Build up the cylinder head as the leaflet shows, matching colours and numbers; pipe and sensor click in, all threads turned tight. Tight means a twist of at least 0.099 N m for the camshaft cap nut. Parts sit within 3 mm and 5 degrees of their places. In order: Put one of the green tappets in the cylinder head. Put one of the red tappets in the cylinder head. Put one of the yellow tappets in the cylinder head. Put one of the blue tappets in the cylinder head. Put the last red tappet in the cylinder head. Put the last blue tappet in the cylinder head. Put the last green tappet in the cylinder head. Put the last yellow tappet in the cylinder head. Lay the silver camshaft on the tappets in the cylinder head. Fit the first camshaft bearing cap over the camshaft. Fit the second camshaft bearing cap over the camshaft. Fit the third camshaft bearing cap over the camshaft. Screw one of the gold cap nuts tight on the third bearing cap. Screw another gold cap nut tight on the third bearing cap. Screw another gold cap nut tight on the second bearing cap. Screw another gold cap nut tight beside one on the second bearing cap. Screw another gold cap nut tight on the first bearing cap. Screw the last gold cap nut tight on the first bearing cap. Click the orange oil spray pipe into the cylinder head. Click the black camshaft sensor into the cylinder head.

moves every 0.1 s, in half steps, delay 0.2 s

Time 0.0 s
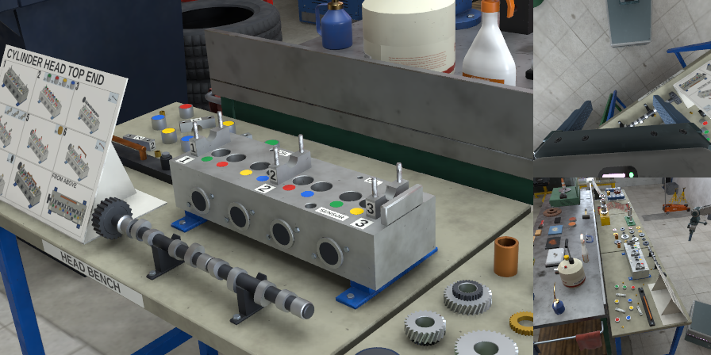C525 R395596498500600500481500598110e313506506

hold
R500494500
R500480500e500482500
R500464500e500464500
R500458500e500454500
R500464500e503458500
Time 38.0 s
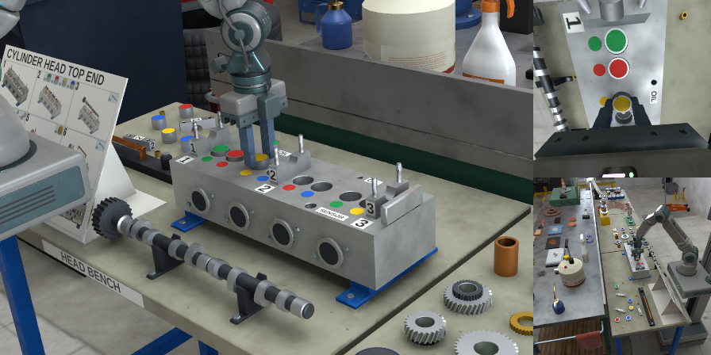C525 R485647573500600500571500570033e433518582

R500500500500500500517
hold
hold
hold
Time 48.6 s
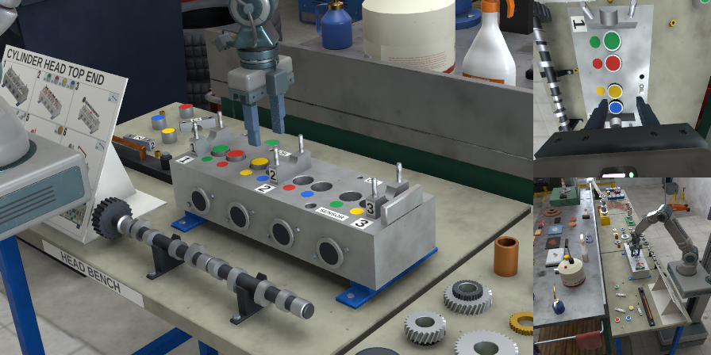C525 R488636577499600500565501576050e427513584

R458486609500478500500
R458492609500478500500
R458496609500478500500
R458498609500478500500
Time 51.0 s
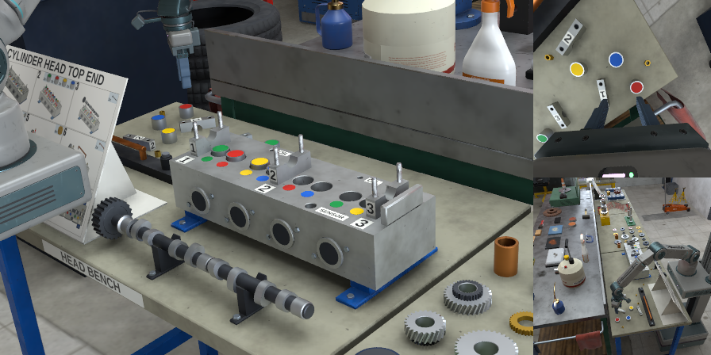C525 R440657711500600499478501598050e407550645

R500516503
hold
hold
R500500500
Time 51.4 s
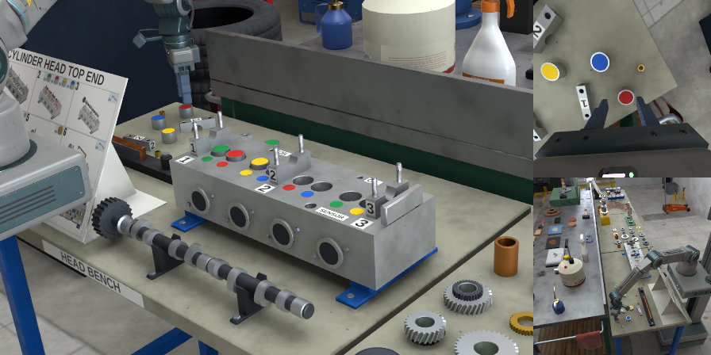C525 R438667716499600499474501597050e407560650

hold
hold
R500474500
R500446500501498499500
R500426500501492499500
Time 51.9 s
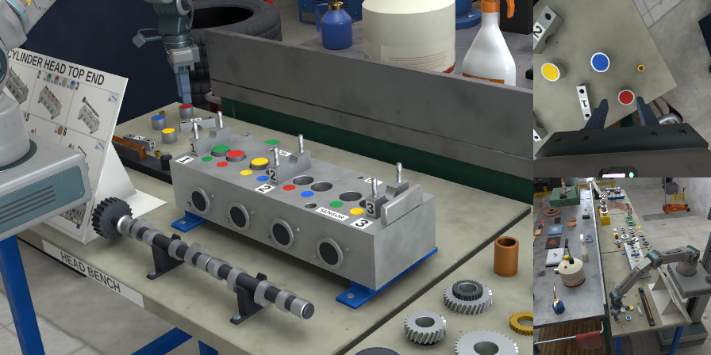C525 R438667716500600499474501597050e407560649

R500424500500486500500
R501428504500478500500
R498438504500470500500
R498460504500464500500
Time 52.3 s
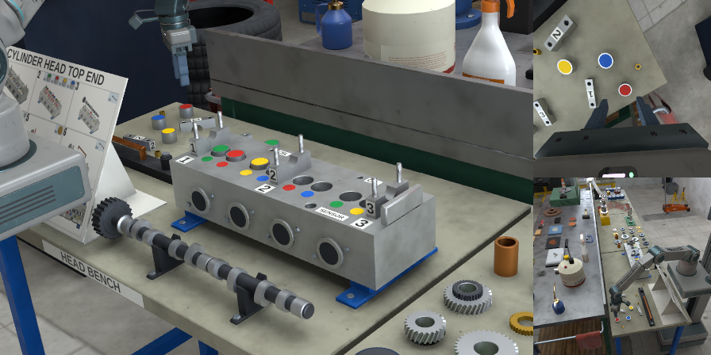C525 R438653716500600500469500595050e406551647

R498486504500462500500
R498520504500464500500
R500544503500466500500
R500564503500474500500
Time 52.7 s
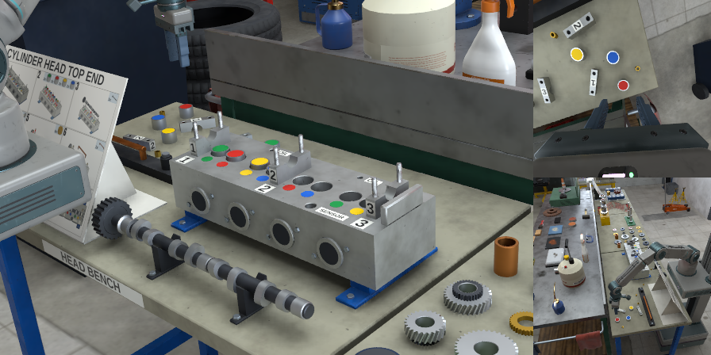C525 R438645717500600500447500585050e406548644

R500574503500482500500
R499580501500490500500
R500578500500494500500
R500572500
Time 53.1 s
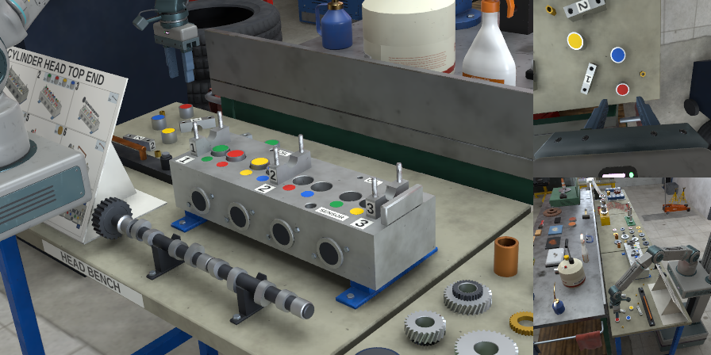C525 R438657718500600500432500573050e409555647

R500562500
R500536500
R500512500
hold
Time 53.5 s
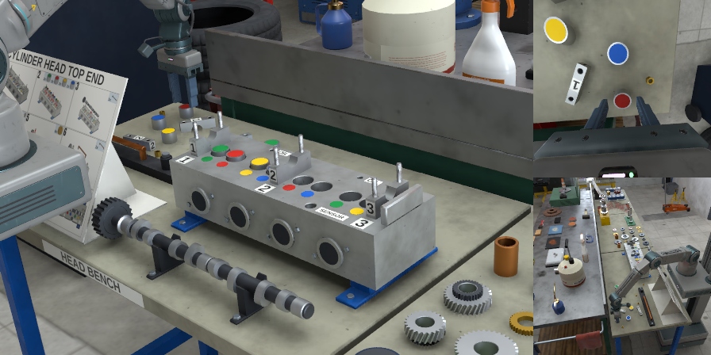C525 R438672718500600499430500571050e410565650

hold
hold
R500500500500500500478
hold
hold
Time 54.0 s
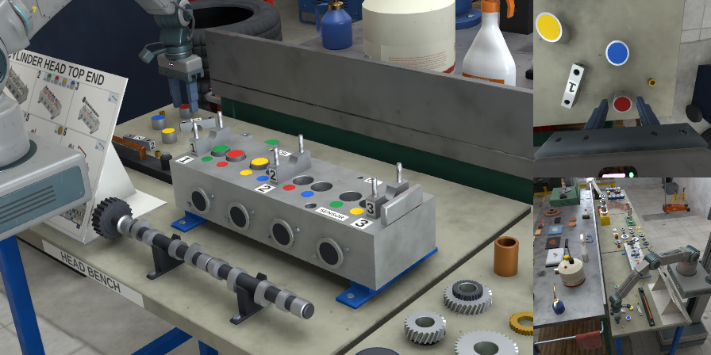C525 R438673718500600500430500571050e410566650

hold
hold
R500500500500500500494
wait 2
R506476483500504500500
R515452464500510500500
R529436437501516499500
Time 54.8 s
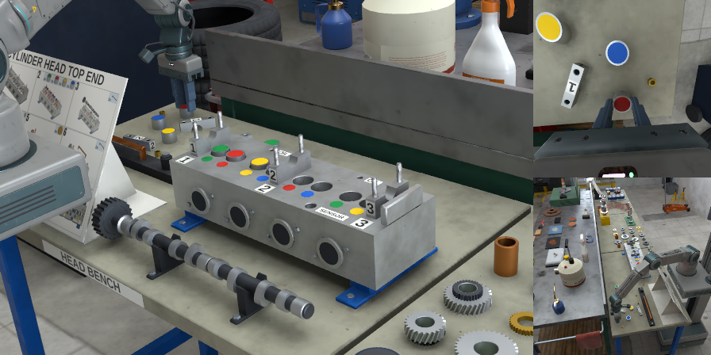C525 R438673718500600500430500571033e410566650

R536440416500522500500
R541444403500526500500e524410441
R542448402499528501500e521420441
R542452402499528501500
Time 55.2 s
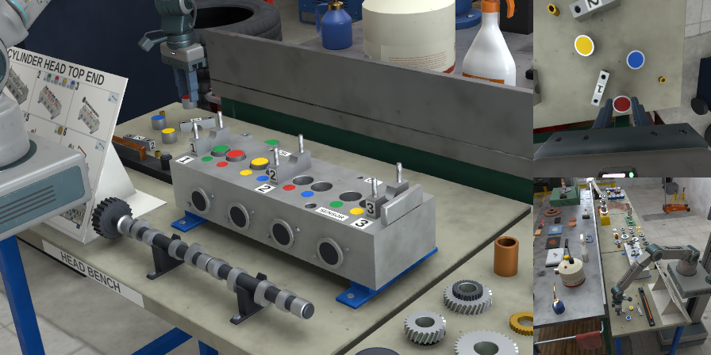C525 R442663706501600500438500578033e412550643

R542454402499528501500
R542456399500528500500
R544456398500528500500
R545458399500528500500
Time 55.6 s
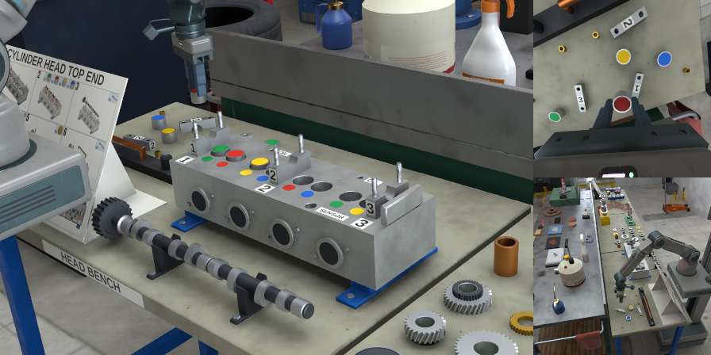C525 R451652685500600500455500589033e415534631

R545460399499528501500
R544460398497528500500
R544462398497528500500
R544464398500528500500
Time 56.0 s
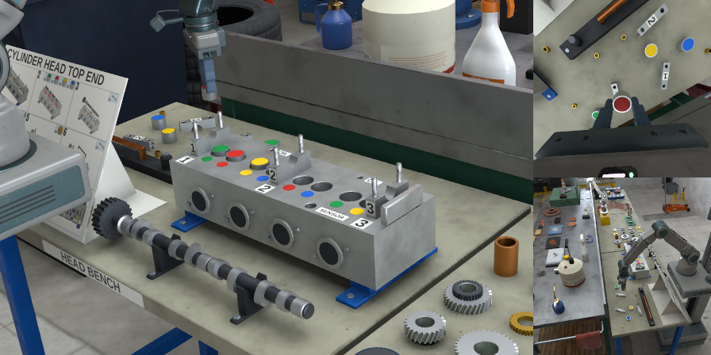C525 R459643664500600501474499597033e416523618

R545464396500530500500
R545464396500530500500
R544466398499528501500
R545470396499528501500
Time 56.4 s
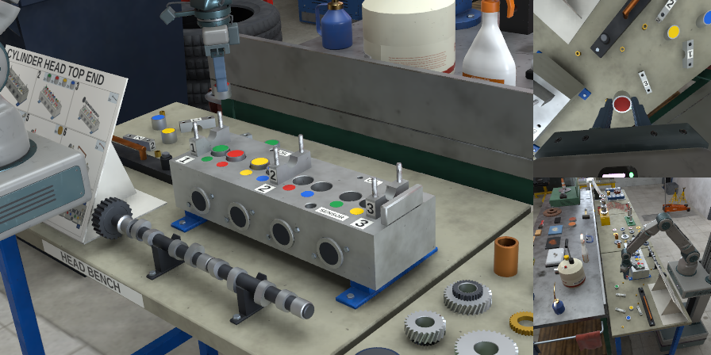C525 R467637645500600500492500600033e416515606

R547470395500530500500
R544470395500530500500
R544472395499530499500
R547476395499530499500
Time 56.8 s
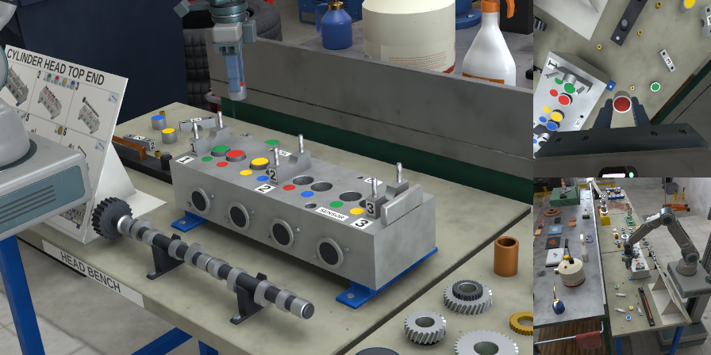C525 R477629620500600500517500599033e417510595

R547478395500530500500
R545480394500528500500
R547484392500528500500
R547488392499530501500
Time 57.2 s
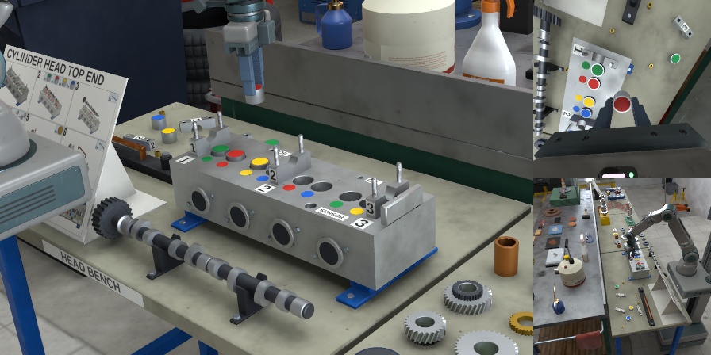C525 R485624598500600500538500593033e418508587

R547494392499532501500
R545506394499530499500
R544520398499528499500
R536548416500524500500
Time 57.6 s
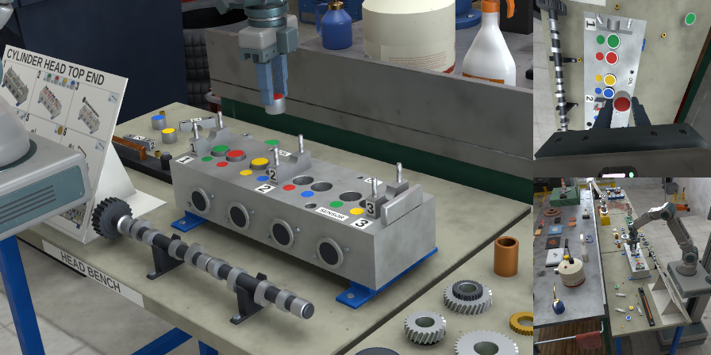C525 R495621575500600500557500582033e424510580

R528574440500518500500
R515586469
R504576490
R497546500
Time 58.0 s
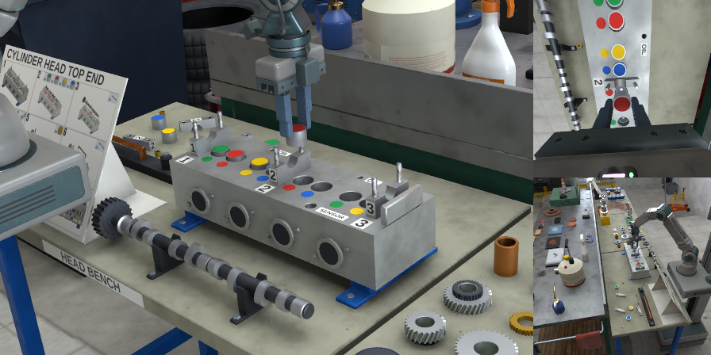C525 R502630557500600500570500571033e435517575

hold
hold
hold
hold
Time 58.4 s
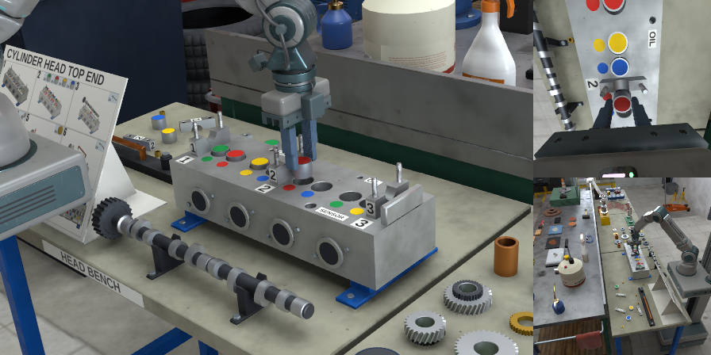C525 R502641555500600500571500571033e440522574

hold
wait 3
R503508500
R503516500500502500500
R501520501
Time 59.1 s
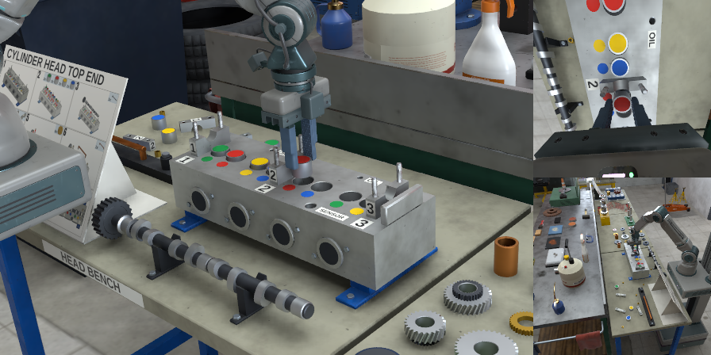C525 R502641556500600500571500571033e440522575

R499520501
R499524499
R501526499
R500518500
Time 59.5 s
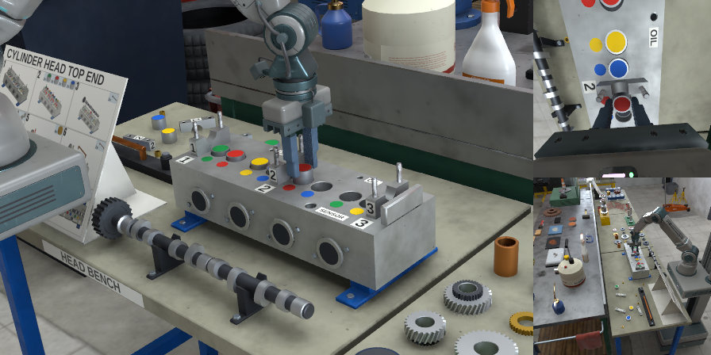C525 R502645556500600500571500570033e442524575

R500506500
hold
hold
R500500500500500500518
hold
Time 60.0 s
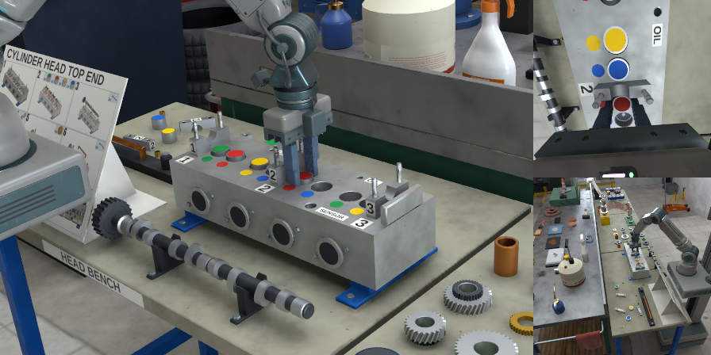C525 R502648556500600500571500570032e444526574

hold
hold
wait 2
R500468500
R499434501
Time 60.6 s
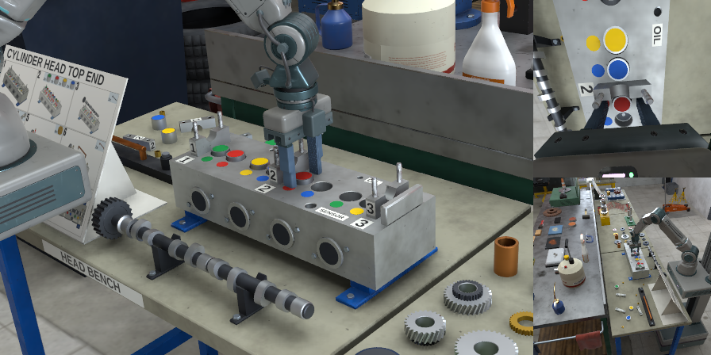C525 R502648556500600500571500570050e444526574

R491408514
R482404531
R469416554
R456434575
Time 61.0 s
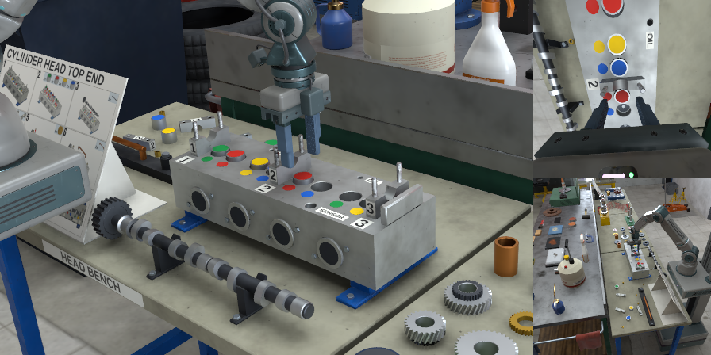C525 R502637557500600500571500570050e438520575

R447456589
R444474595
R444490598
R445498599
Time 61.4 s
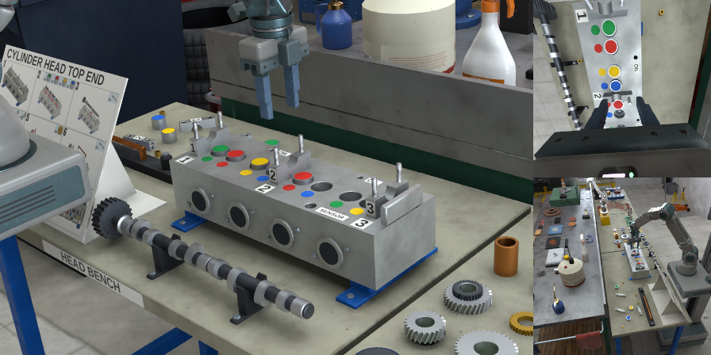C525 R494622571500600500571500570050e424510581

R442504599
R442510599
R444514598
R445518599
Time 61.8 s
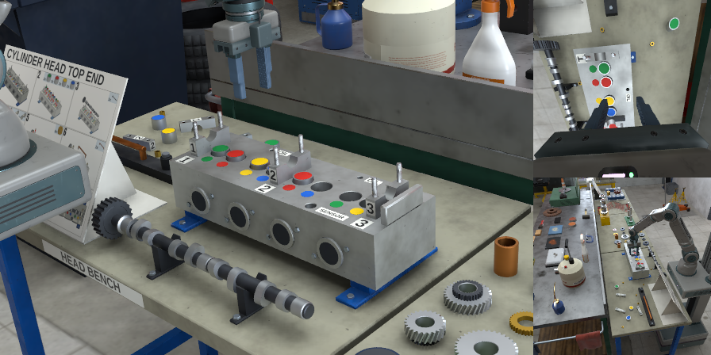C525 R483621592500600499571500570050e414507588

R444520598
R444524598
R445526596
R445528596
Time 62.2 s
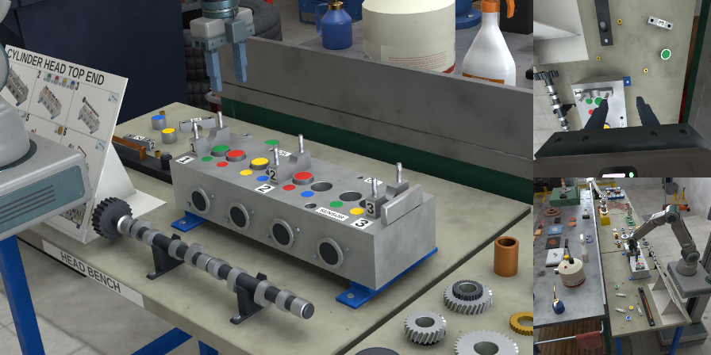C525 R472625613500600499571500570050e409506595

R445530596
R445532596
R447534595
R445534593
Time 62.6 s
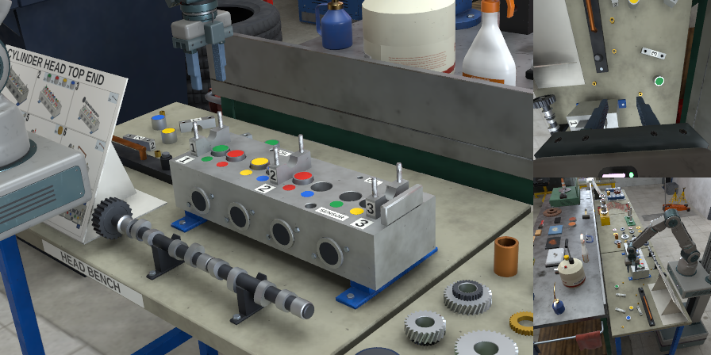C525 R461631633500600499571500570050e406509605

R445536593
R445538593
R447540592
R448540591
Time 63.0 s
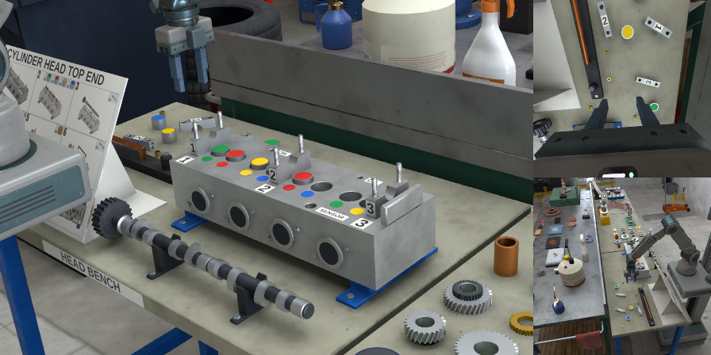C525 R450638653500600499571500570050e402515617

R448542591
R447544592
R448546591
R450548589
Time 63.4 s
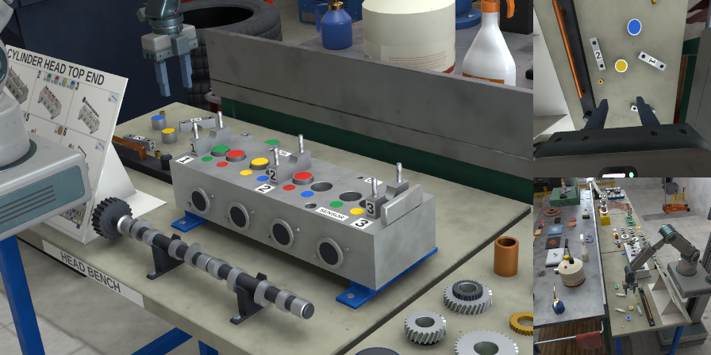C525 R439647673500600499571500570050e398523629

R450552586e485562551
R451556582e485564548
R463554566e486560541
R473548547e489552532
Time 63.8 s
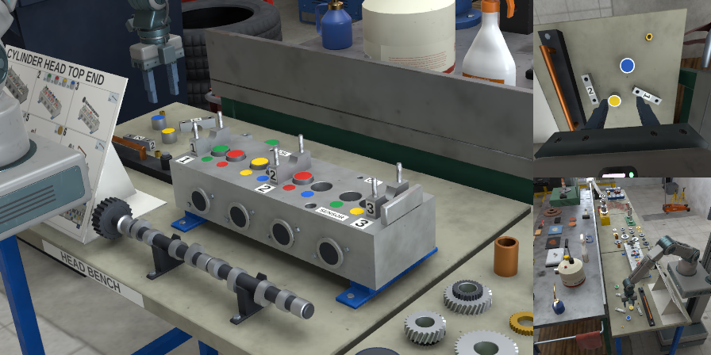C525 R429657692500600499571500570050e394536641

R488528525e497530517
R496510510e498508504
Re500498500
R500498497501500501500
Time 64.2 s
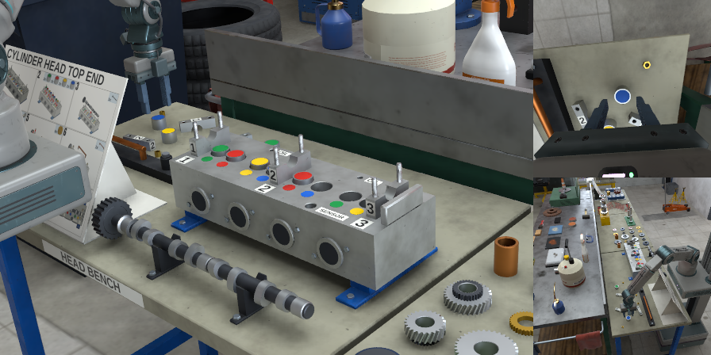C525 R423667703501600499571500570050e391546648

hold
hold
R500500500
hold
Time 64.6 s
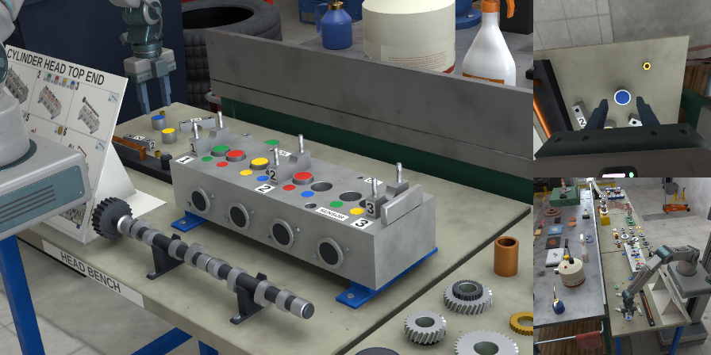C525 R423666703500600500571500570050e392546648

R500504500
R500516500
R500530500
R501532501
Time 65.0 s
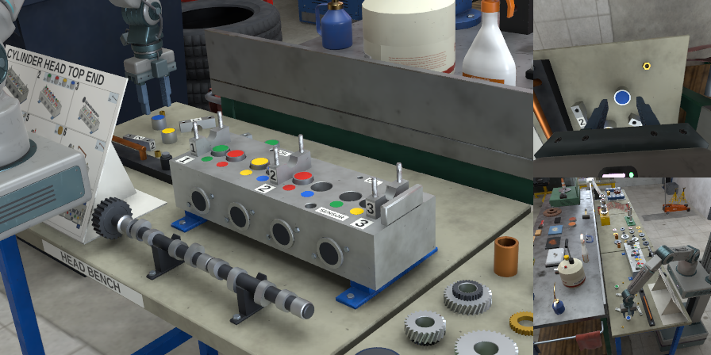C525 R423667703500600500571500570050e392546648

R500526500
R500514500
hold
hold
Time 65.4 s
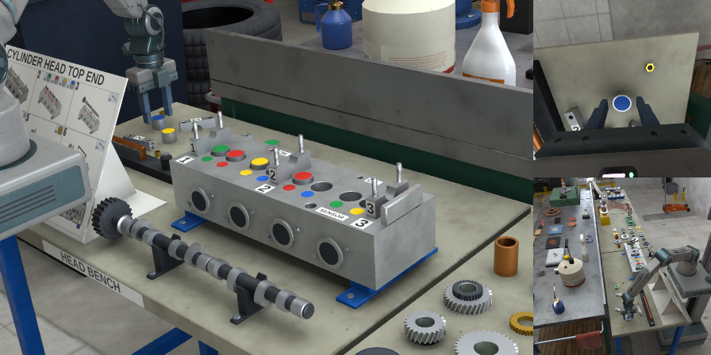C525 R423673703500600500571500570050e393550650

hold
hold
R500500500500500500478
hold
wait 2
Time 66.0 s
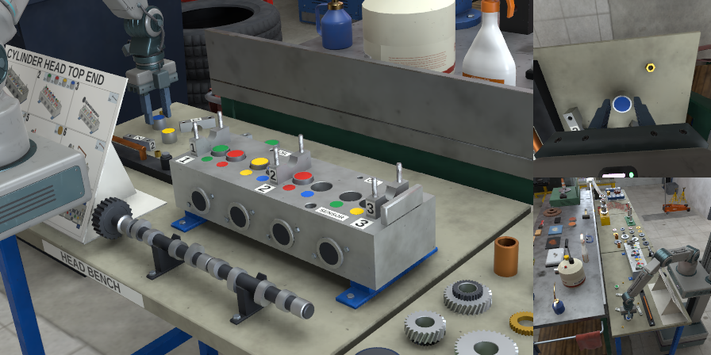C525 R423673703500600500571500570033e393551650

hold
R500500500500500500494
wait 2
R507472487
R516444474
R531428448
R543430429
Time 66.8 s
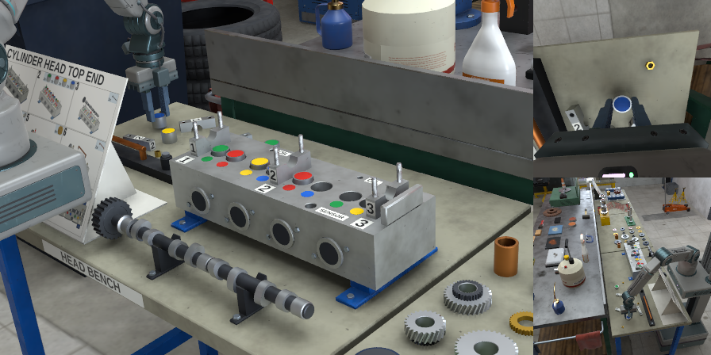C525 R424670702500600500571500570033e393549650

R550436416
R553444411
R555450407
R556454408
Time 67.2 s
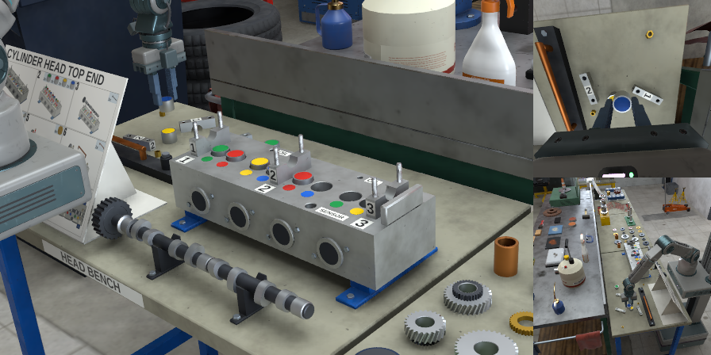C525 R432656687500600500571500570033e396534640

R556456405
R556458405
R558460404
R558462404499498499500
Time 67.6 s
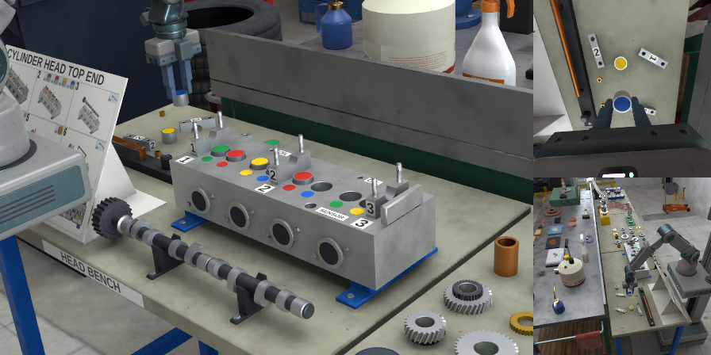C525 R443646667500600500571500570033e402523627

R558464404
R558466404
R559468403
R558470401
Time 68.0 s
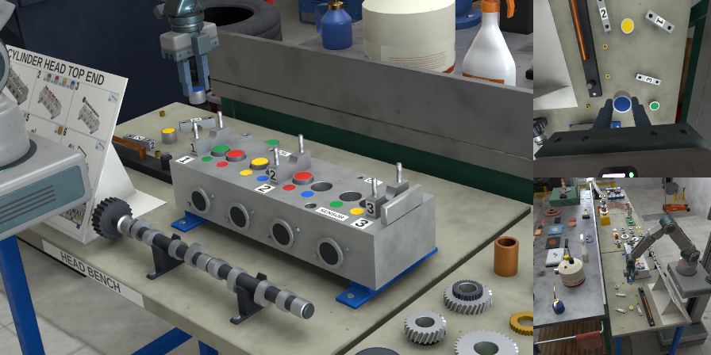C525 R455639646500600500571500571033e406515614

R558470401
R559472403
R559474403
R559476403
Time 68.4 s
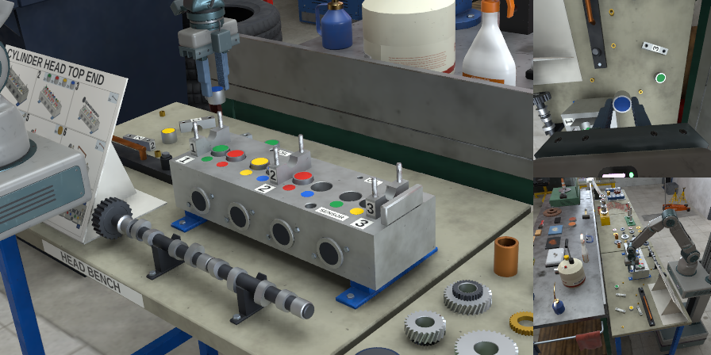C525 R466632625500600500571500571033e410510603

R561476401
R559478400
R559482400
R559484400
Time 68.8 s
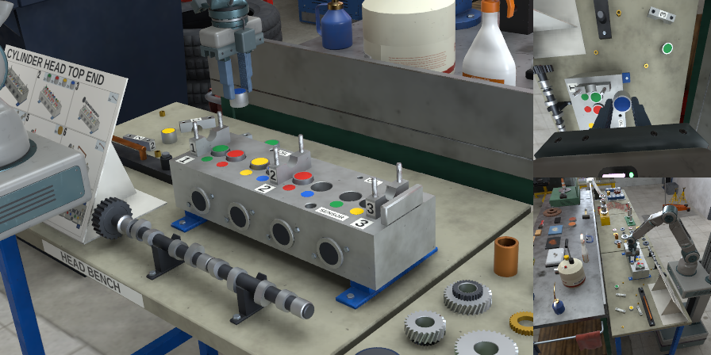C525 R478627604500600500571500571033e414508593

R559488400
R559490400
R562494400
R562500400
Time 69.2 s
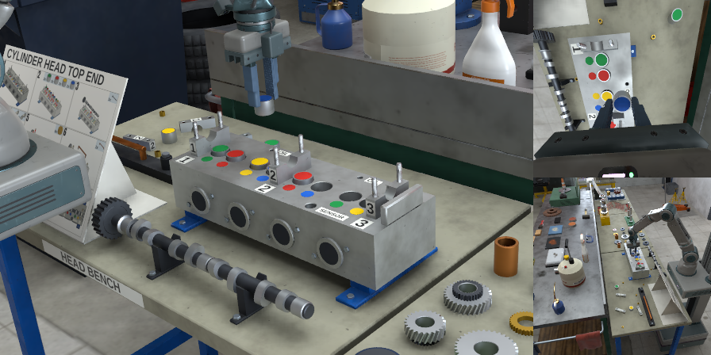C525 R490624583500600500571500571033e421509585

R559508400
R556518402
R552540412
R546562426
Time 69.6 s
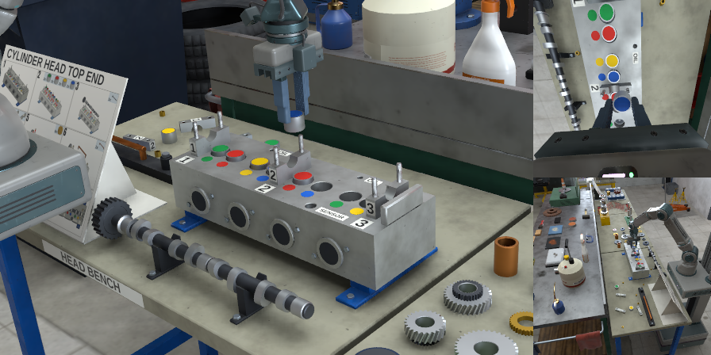C525 R502625562500600500571500571033e430514577

R527572455
R510566485
R500540500
hold
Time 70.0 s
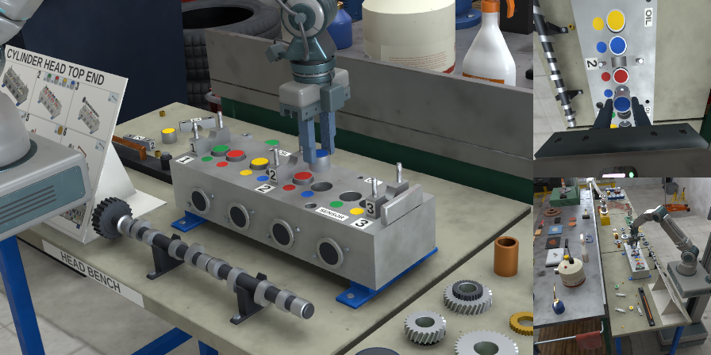C525 R509638548500600500571500571033e442524570

hold
hold
hold
hold
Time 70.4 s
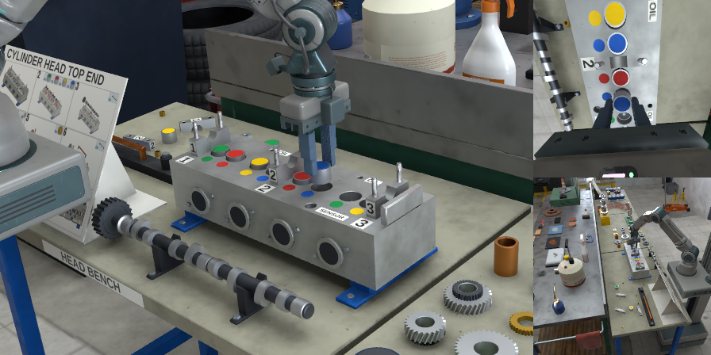C525 R509641549500600500571500571033e444526570

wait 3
R500508500
R500516500499502501500
R500520500
R501518499
R500524500
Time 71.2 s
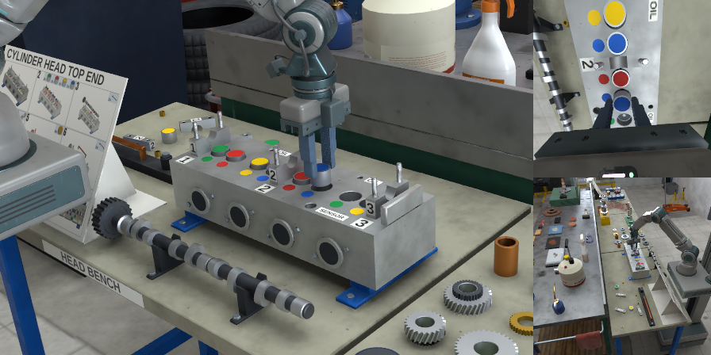C525 R509642549500600499571501570033e445527570

R500528500
R500520500
hold
hold
